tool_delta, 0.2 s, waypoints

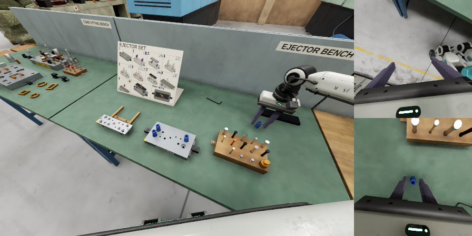R 414 465 371, 0 100 1, -88 0 47, 44. L -546 270 17, 0 100 0, 99 0 12, 128. Base. Head -7 49. Camera 495, 0 75 66, 100 0 0

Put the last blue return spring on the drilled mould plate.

R500500500500500500460 B500500500
